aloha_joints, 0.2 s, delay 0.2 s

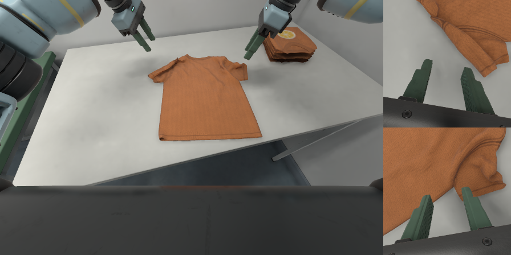R joints 135 31 -89 68 -74 89 -36, 648 -190 924, 4 25 -97, 96 -28 -3, 40. L joints 125 19 -72 48 -91 85 -78, 728 157 911, 20 -33 -92, -93 24 -28, 41. Torso joints 285. Base. Head 0 60. Camera 217 0 1169, 50 0 -87, 0 -100 0
[2.188, 0.338, -1.248, 0.838, -1.582, 1.485, -1.369, 0.37, 2.352, 0.548, -1.550, 1.181, -1.297, 1.545, -0.627, 0.36, 0.285, 0.000, 0.000, 0.000, 0.000, 1.052]

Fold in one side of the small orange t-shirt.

[2.190, 0.360, -1.267, 0.902, -1.603, 1.501, -1.154, 0.37, 2.380, 0.564, -1.576, 1.395, -1.320, 1.511, -0.215, 0.36, 0.285, 0.000, 0.000, 0.000, 0.000, 1.051]
